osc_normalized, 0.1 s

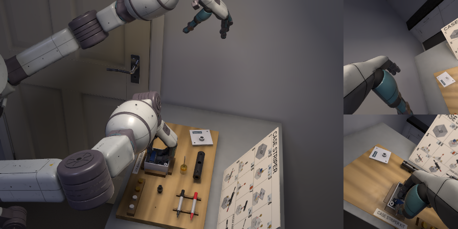R 745 -1 78, -30 16 -94, 88 -32 -34, 22, tips 22 36 153, 30 78 155, 6 78 154. L 939 195 477, -16 34 -93, -99 -4 16, 119, tips 21 14 152, 30 -130 154, 6 -130 154. Base. Camera 548 -1090 1157, 17 76 -63, 98 -17 6

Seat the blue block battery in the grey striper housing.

[-0.007, 0.001, -0.002, 0.000, 0.000, 0.000, 0.78, 0.000, 0.013, 0.000, 0.000, -0.012, 0.000, 0.000, -0.013, 0.000, 0.000, 0.000, 0.000, 0.000, 0.000, 0.000, -1.00, 0.000, 0.000, 0.000, 0.000, 0.000, 0.000, 0.000, 0.000, 0.000, 0.000, 0.000, 0.000]
